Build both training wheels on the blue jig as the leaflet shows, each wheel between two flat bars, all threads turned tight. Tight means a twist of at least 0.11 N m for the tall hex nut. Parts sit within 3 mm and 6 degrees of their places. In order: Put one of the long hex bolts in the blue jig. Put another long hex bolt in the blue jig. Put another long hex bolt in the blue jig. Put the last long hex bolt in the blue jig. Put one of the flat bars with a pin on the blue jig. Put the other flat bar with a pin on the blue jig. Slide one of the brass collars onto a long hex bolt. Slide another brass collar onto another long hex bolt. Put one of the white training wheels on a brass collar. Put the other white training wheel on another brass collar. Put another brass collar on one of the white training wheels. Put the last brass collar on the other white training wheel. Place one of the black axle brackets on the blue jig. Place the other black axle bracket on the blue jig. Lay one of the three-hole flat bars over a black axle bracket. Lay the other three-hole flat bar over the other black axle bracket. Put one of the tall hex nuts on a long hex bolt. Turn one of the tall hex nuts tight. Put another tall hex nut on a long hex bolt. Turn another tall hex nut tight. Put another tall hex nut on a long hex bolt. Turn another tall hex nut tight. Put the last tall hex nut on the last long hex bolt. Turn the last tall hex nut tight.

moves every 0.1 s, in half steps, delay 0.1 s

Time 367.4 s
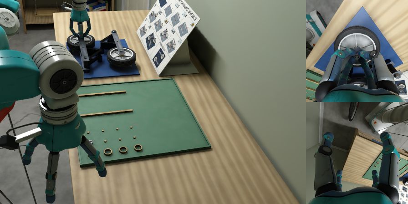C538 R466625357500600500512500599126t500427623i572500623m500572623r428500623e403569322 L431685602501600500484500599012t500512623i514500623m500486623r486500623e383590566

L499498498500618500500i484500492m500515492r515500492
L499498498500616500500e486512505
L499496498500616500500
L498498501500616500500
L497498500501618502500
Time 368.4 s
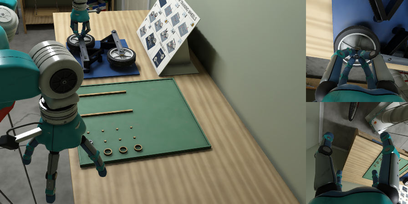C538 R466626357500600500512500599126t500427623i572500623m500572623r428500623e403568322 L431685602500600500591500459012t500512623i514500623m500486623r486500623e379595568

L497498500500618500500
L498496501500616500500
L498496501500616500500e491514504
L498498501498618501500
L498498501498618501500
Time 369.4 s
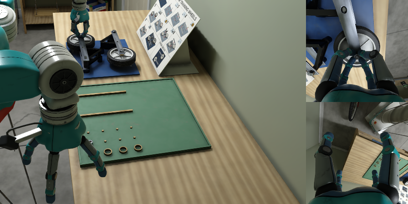C538 R466625357500600500512500599126t500427623i572500623m500572623r428500623e403569322 L431685602500600500429500430012t500512623i513500623m500486623r486500623e374600569

Lt500503500i500500499m500498500r498500500
Lt500505500i501500499m500497499r496500500
Lt500505500i503500499m500496500r496500500
Lt500509500i509500499m500492500r491500499
Li511500499m500494500r494500499
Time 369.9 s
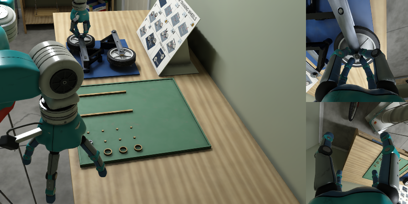C538 R466625357500600500512500599126t500427623i572500623m500572623r428500623e403569322 L431685602500600500427500432022t500517623i516500623m500482623r481500624e374600569

Li507500500r496500500
hold
Li500500501
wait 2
L498498501500482500500
L498496501500460500500
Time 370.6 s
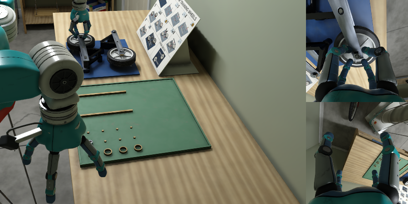C538 R466625357500600500512500599126t500427623i572500623m500572623r428500623e403569322 L431685602500600500428500431033t500524623i524500623m500477623r476500623e374600569

L498496501500442500500e500498500
L499498498500432500500
L499500498502436499500
L500500500500450500500t500496500i496500500m500504500r505500500
L498498501500472500500t500495500i495500500m500505500
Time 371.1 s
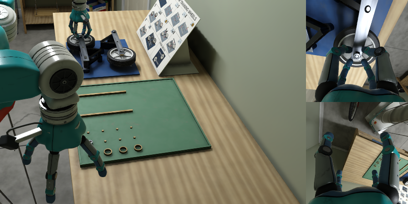C538 R466625357500600500512500599126t500427623i572500623m500572623r428500623e403568322 L431685602500600500473500404033t500523623i523500623m500477623r476500623e375599569

L498498501t500495500i495500500m500505500r506500500
Lt500495500i494500500m500505500r506500500
Lt500495500i495500500m500505500r506500500
Lt500495500i494500500m500505500r506500500
Lt500495500i494500500m500505500r506500500
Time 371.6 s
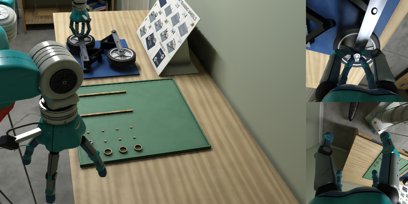C538 R466625357500600500512500599126t500427623i572500623m500572623r428500623e403568322 L431685602500600500481500402019t500516623i516500623m500484623r484500624e375599569

Lt500500499i494500500r506500500
Lt500494497i492500496m500508496r508500496
Lt500484491i478500486m500523486r522500485
Lt500475484i467500473m500533474r533500472
Lt500474481i464500469m500535470r535500469
L500498500500502500500m500534471r534500470
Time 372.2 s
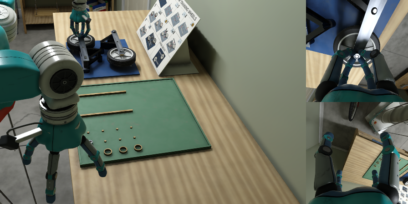C538 R466625357500600500512500599126t500427623i572500623m500572623r428500623e403568322 L431685602500600500481500402013t500513623i513500623m500487623r489500623e375599569

L500498500500518500500t500475482i465500470m500534472r534500471
L500498500500538500500
L500498500500558500500r533500472
L500498500500570500500r531500473e492512503
L500500497500566500500t500476483i463500469r530500475
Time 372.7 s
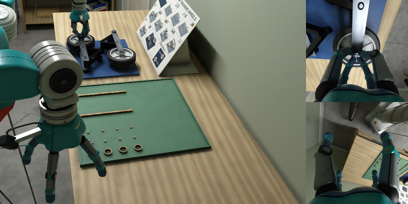C538 R466625357500600500512500599126t500427623i572500623m500572623r428500623e403568322 L431685602500600500452500413010t500512622i515500624m500489622r492500621e375599569

L502500496498552501500t500481488i469500478m500526481r523500483
L501498494498532501500t500493497i488500495m500510495r509500495
L499496496t500500499i501500500m500499500r501500499
L498494497t500500499i503500501m500496501r500500499
Lt500501498i505500500m500495500r499500499
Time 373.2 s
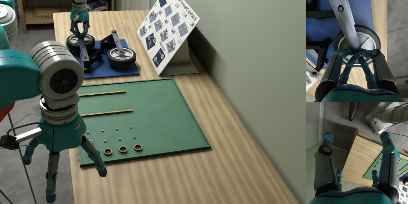C538 R466626357500600500512500599126t500427623i572500623m500572623r428500623e403568322 L431685602500600500427500431014t500516623i516500624m500489622r488500623e374601569

Lt500502499i505500500m500495500r499500499
Lt500508500i508500499m500491501r490500500
Lt500506501i505500499r488500500
Lt500505501m500493501r488500500
Lr495500501
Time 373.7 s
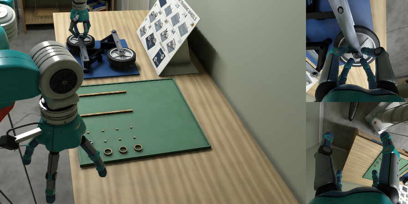C538 R466625357500600500512500599126t500427623i572500623m500572623r428500623e403568322 L431685602500600500427500432029t500522623i523500623m500479623r479500622e374601569

Lr499500501
hold
hold
L501480494500498500500r501500500
L504462485500494500500
L507458460500482500500
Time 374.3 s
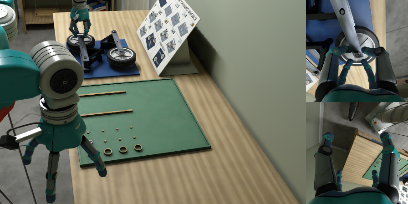C538 R466625357500600500512500599126t500427623i572500623m500572623r428500623e403568322 L431682601500600500428500431033t500523623i524500623m500477623r476500623e373600569

L513462430500468500500
L519474411500460500500e483488490
L520486400500454500500e491494494
L524494395500452500500
L523496393500450500500
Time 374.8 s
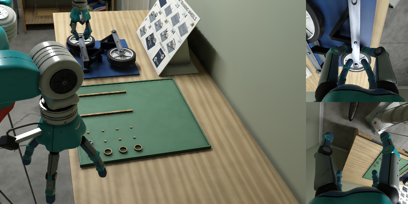C538 R466626357500600500512500599126t500427623i572500623m500572623r428500623e403569322 L436676580500600500454500411033t500523623i524500623m500477623r476500623e369597567

L523498393500450500500
L523498393499450498500
L524498395499452498500
L521498394499450498500e543510510
L521500394500450500500
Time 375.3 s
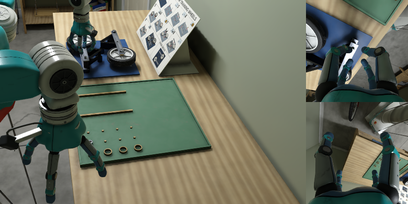C538 R466625357500600500512500599126t500427623i572500623m500572623r428500623e403568322 L442675551500600501497501400033t500523623i524500623m500477623r476500623e375595567

L523498393498450501500
L523498393497450500500
L523498393499450498500
L523498393500450500500
L523498393500450500500
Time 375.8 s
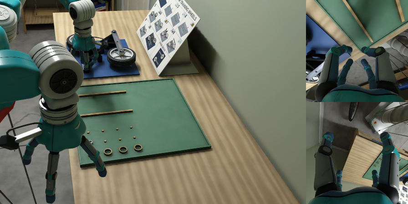C538 R466625357500600500512500599126t500427623i572500623m500572623r428500623e403569322 L448676523500600500541500409033t500523623i524500623m500477623r476500623e394599570

L523498393499450498500
L521498394499450498500e618528464
L521498394500450500500
L523498393500450500500
L523502393500450500500
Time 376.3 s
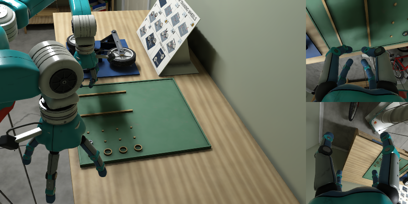C538 R466625357500600500512500599126t500427623i572500623m500572623r428500623e403569322 L454676494500600501577501436033t500523623i524500623m500477623r476500623e426607562

L521504394499450498500
L521510394499452498500
L521516397500452500500e579520406
L520522403500454500500
L517530412499460498500
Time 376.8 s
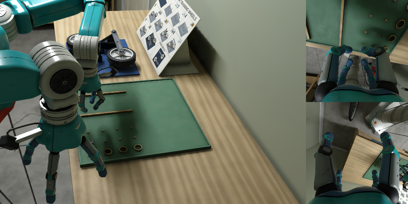C538 R466626357500600500512500599126t500427623i572500623m500572623r428500623e403569322 L460679466500600501597500475033t500523623i524500623m500477623r476500623e452614540

L513544428499466498500
L510554443499472498500
L506552465499482498500
L501542484
L498524497500498500500
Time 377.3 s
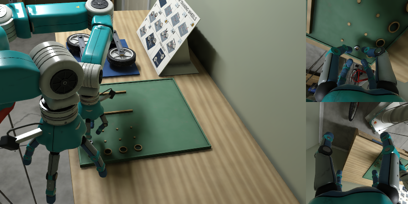C538 R466626356500600500512500599126t500427623i572500623m500572623r428500623e403569322 L463692451500600500600500500033t500523623i524500623m500477623r476500623e462623522

hold
hold
hold
hold
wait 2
L500510500497500500500
